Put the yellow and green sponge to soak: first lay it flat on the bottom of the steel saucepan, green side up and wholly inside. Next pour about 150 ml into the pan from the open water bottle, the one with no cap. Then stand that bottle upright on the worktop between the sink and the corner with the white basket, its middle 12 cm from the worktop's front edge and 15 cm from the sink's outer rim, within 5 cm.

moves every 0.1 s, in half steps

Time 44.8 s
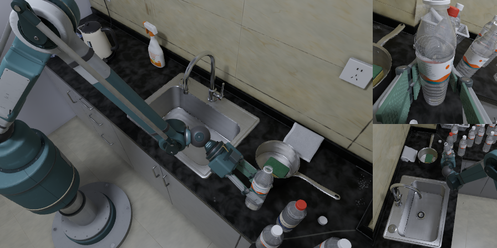C554 R551733336570541441448471419057e413578381

R503494514474508517500
R503492514472508517500
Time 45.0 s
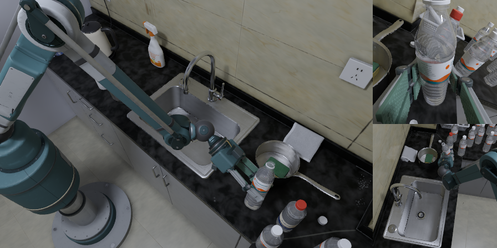C554 R551732337565539435448460424057e415580385

R502492516471508519500
R505494515473510519500
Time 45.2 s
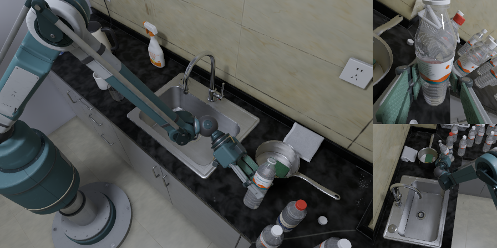C554 R552731339560536429450448431057e417582388

R503494514474510517500
R503494514475508520500
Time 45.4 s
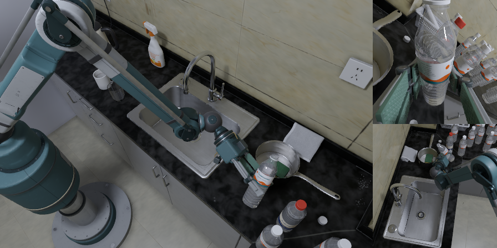C554 R552731341555533423451438439058e419585391

R502492516475508520500
R503492514477508519500
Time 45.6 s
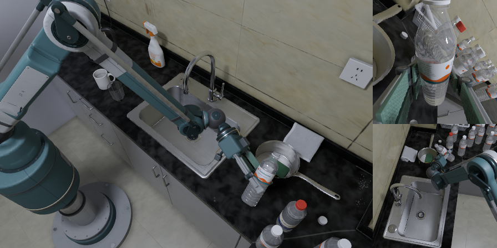C554 R552730342550530419455429446058e421588394

R504494512481508516500
R503496510482506512500
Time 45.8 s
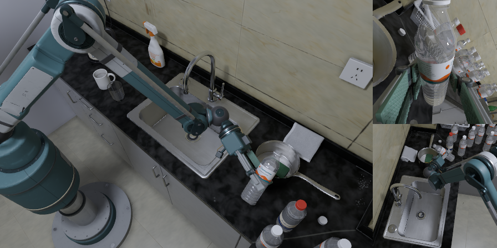C554 R552729344545527415458422453058e423591397

R501496507487504510500
R501498503493504508500
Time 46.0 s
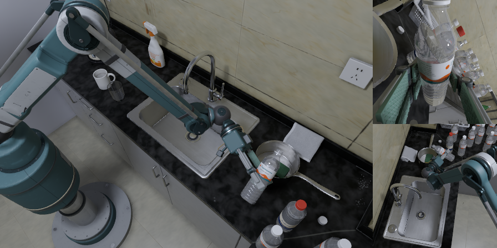C554 R553729344543525413460419457058e425593398

hold
R501498503
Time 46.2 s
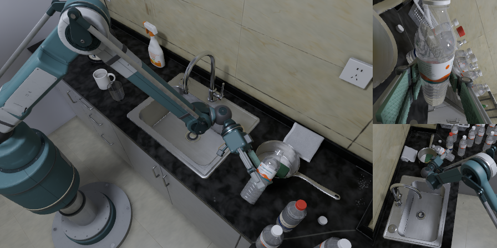C554 R553729344542525413461418458058e425594399

R499498502498498499500
hold
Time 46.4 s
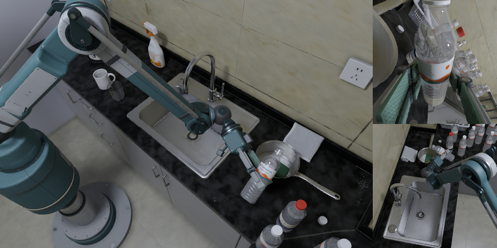C554 R553729344543524413461418458058e425594399

hold
R495496496492502510500
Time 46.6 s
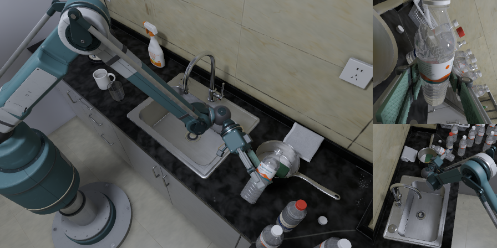C554 R553729344543524413462417459058e425594399

R489496489482502519500
R489506489477500521500
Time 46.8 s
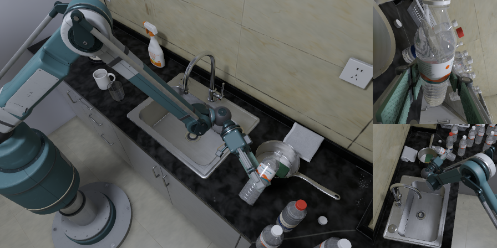C554 R551729343541520411469411466058e426595399

R491514490477500521500
R492514493477500521500
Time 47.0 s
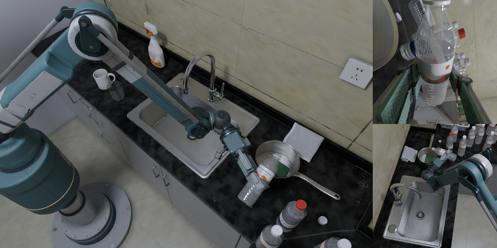C554 R550731342540515409476406474058e429599399

R494510493477502521500
R495498496477502521500
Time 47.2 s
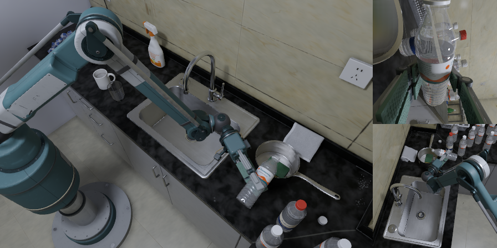C554 R550732341538509408484403483058e431603400

R497486497478500522500
R498484499485500516500
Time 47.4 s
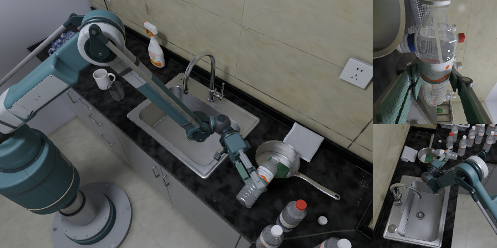C554 R549730341538505408492401491058e432605400

R500488500490500509500
R500492500494500504500
